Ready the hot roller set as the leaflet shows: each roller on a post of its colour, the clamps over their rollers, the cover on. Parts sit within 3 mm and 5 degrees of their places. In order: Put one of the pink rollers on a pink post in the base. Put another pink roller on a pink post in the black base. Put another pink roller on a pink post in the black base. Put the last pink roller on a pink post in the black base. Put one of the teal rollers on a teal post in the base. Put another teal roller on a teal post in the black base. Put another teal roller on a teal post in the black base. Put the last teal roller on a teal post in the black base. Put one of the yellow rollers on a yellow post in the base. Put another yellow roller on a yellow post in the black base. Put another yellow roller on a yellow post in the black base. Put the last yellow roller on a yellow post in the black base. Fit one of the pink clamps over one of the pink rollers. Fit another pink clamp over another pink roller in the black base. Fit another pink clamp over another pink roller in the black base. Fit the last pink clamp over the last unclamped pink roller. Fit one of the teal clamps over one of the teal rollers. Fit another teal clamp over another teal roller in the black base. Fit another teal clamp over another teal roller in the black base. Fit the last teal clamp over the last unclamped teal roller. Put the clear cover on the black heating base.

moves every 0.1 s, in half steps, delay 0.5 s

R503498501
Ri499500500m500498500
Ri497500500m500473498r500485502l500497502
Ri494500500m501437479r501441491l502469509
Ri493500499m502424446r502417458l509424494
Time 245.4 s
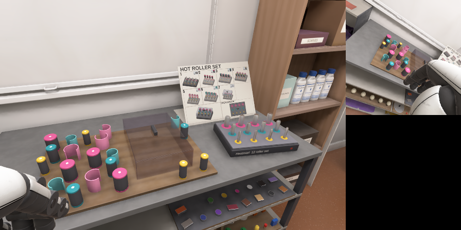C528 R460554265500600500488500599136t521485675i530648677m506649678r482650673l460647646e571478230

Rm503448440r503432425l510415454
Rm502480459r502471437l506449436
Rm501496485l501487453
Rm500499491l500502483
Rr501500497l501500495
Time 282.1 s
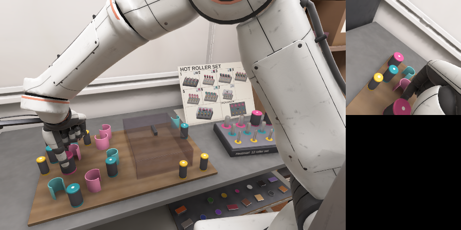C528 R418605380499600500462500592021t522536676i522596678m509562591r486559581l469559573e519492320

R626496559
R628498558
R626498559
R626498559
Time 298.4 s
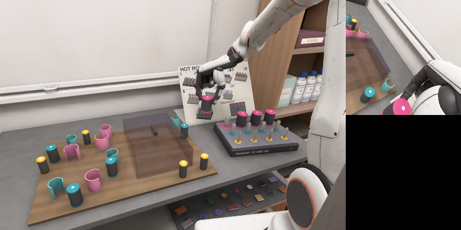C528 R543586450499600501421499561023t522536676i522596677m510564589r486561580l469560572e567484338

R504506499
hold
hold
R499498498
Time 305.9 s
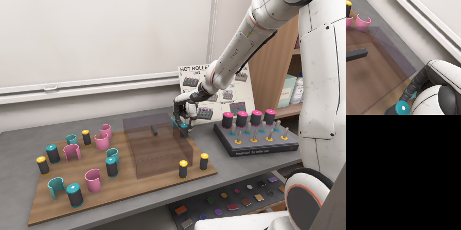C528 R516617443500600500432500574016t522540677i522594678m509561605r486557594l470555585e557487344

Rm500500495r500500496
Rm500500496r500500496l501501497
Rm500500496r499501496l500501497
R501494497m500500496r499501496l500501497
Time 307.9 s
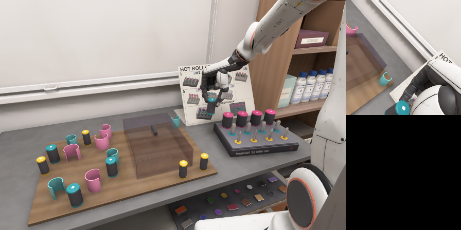C528 R547586444500600501433499574015t522542676i522592678m510564589r485560580l469559573e567481329

R637502505
R633502504
R615508503
R593516503
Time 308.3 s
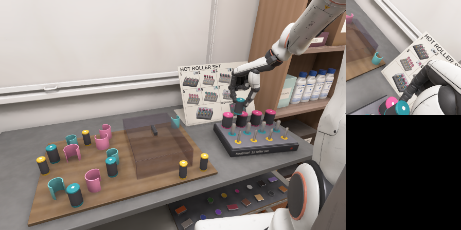C528 R577586445499600500432499574015t522542676i522592678m510564589r485560580l469559573e575483333

R556524500
R527526498
R508516499
hold
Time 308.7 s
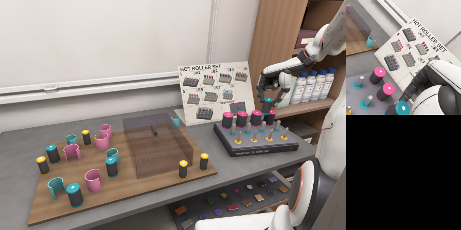C528 R606586446499600500432500574015t522542676i522592678m510564589r485560580l469559573e586488341

hold
hold
hold
hold
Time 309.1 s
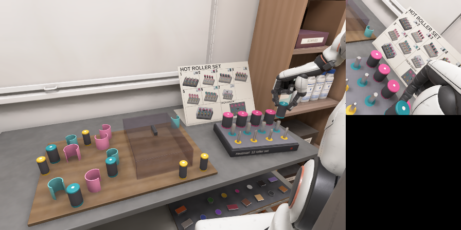C528 R620591447499600499432500574015t522542676i522592678m510564589r485560580l469559573e593493345

R497498497
hold
hold
hold
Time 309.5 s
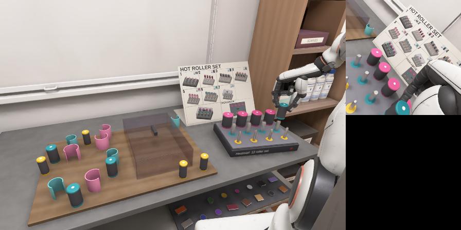C528 R620592447500600500433500574015t522542676i522592678m510564589r485560580l469559573e593493346

R499508496502500499500
R496516495
R496520495
R499518496
R499526496
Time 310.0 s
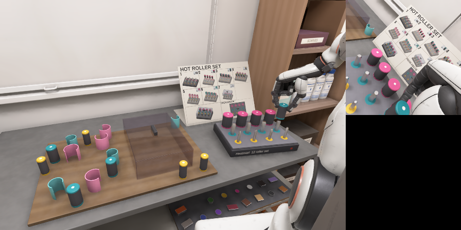C528 R620592447500600500433500574015t522542676i522592678m510564589r485560580l469559573e593493345

R499532498
R499538498
R499540496
R499536496
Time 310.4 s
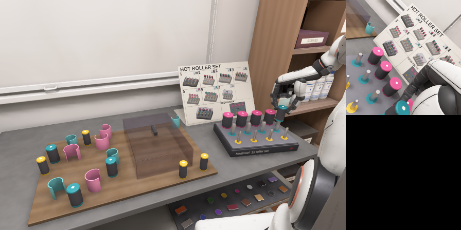C528 R620595446500600500433500574015t522542676i522592678m510564589r485560580l469559573e593493346

R499524498
R499510498
R499502498
hold
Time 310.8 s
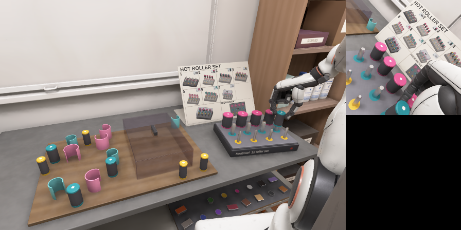C528 R620602446500600500432500574015t522542676i522592678m510564589r485560580l469559573e594495348

hold
Rt501507498i501493498
Rt500499500i500499500
Ri500501500
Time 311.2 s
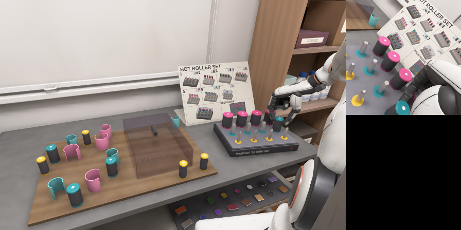C528 R620609446500600500432500574015t522542676i522592678m510564589r485560580l469559573e596496349

Rt500499500i500501500
Rt500498500i500502500
Rt500498500i500502500
Rt500498500i500502500
Rt500498500i500501500m500499505r500498503l501498503
R499486498m500498510r500499505l500499505
R499470498m499497511r500499505l501496506
R486450492t500498500i500502500m500497506r500499508l501498507
R462438480m500499504l501499506
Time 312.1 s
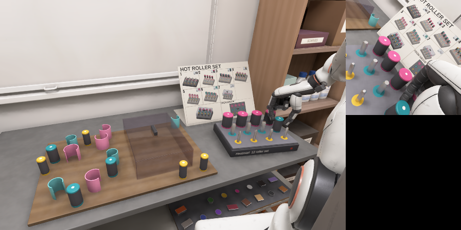C528 R620609446500600500433500574020t522538677i522595678m510564589r485560580l469559573e596496349

R431446465t500498500m500500503r500499506
R399470449r500500503l500500502
R383490440498500501500m499501502r500500502
R380496439498502501500
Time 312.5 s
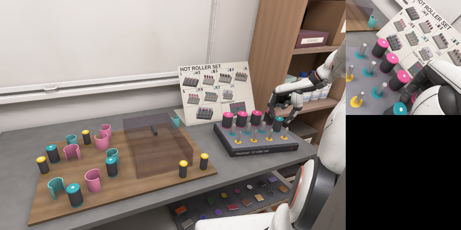C528 R619605446500600500433500574020t521537676i522596678m509561600r486558586l469556579e595496349

R382496439m500501502l501500501
R382498439499502503500m500501502
R383498440
R381498441
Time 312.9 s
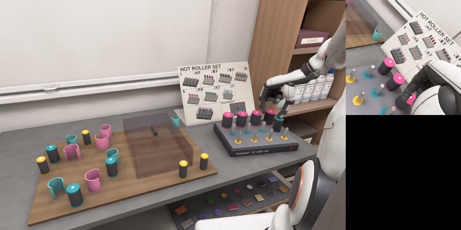C528 R602596438501600501433500574023t521535676i522598678m509560603r486557593l469555584e585487338

R380498439499500503500
R380498439499502503500
R383498440
R380498439
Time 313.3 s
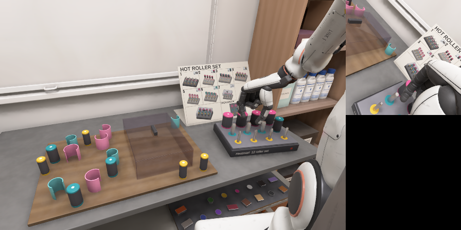C528 R576596425501600500434500575024t521535676i522598678m509561605r486557594l470555585e572479322

R383498440499502503500
R380496439
R386496443
R396498448
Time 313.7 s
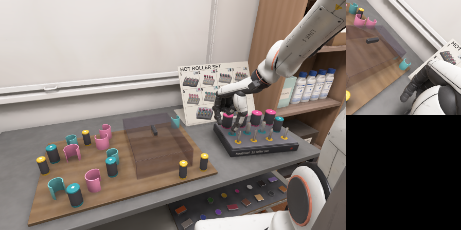C528 R549596412501600500435501576024t521535676i522598678m509561605r486557594l470555585e565477306

R402498452500502504500
R410496456
R418496459
R420498460
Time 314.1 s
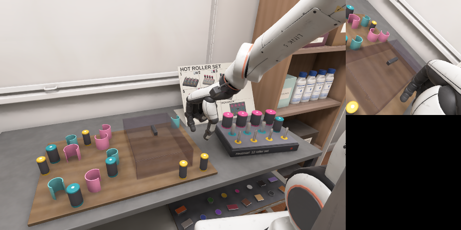C528 R523596399502600500436501577024t521535676i522598678m509561605r486557594l470555585e567478293

R420498460499500503500
R418498459
R418498459
R409500454499502503500
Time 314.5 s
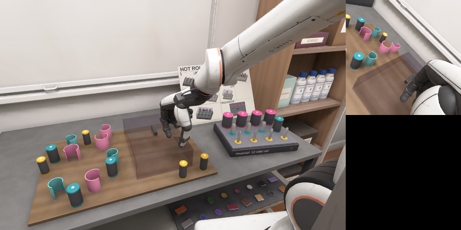C528 R503596389501600500437501578024t521535676i522598678m509561605r486557594l470555585e572478291

R401500448
R393500445
R385500442498502501500
R383500440
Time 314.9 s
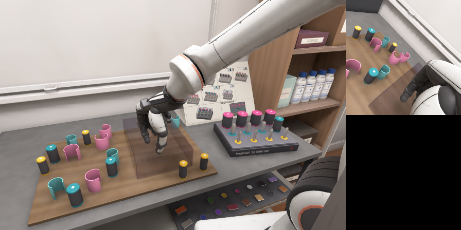C528 R485596381501600500437500578024t521535676i522598678m509561605r486557594l470555585e572478296

R385502442499500503500
R399510449
R417520457
R444526472
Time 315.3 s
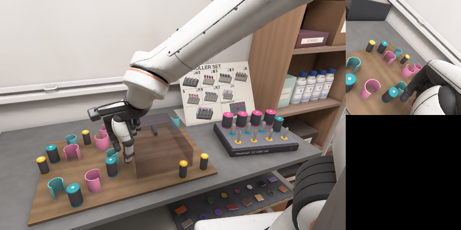C528 R463596370501600500439500579024t521535676i522598678m509561605r486557594l470555585e565477303

R473528487
R495522498
R503510501
hold
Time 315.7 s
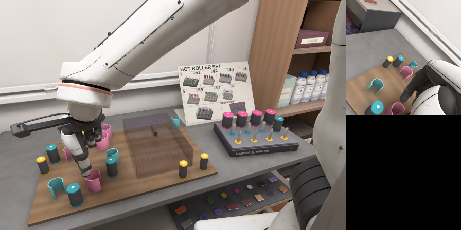C528 R439597358501600500439501579024t521535676i522598678m509561605r486557594l470555585e548479309

hold
hold
hold
hold
